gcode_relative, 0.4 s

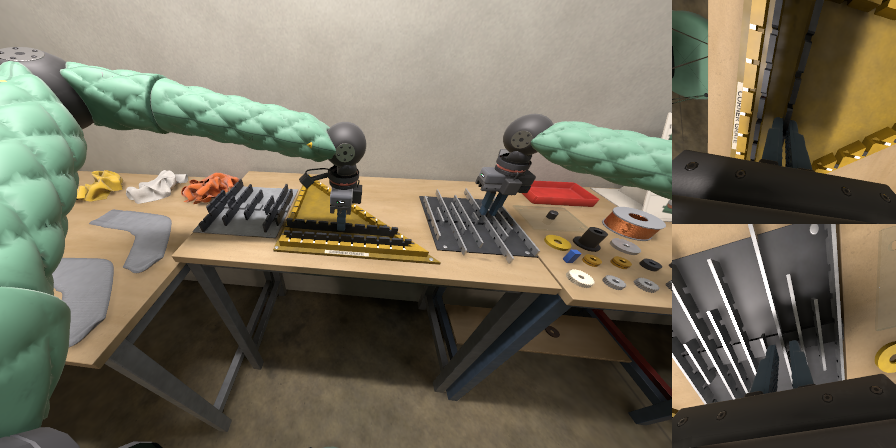R 711 -368 41, 0 -1 -100, -1 -100 1, 16. L 603 43 42, 0 2 -100, 100 0 0, 6. Base. Head 6 39. Camera 147 7 414, 77 9 -63, 11 -99 0

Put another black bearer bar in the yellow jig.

T2 G91 G1 X-0.6 Y1.1 Z-8.9 A-0.9 B-0.1 C0.0 S0.0
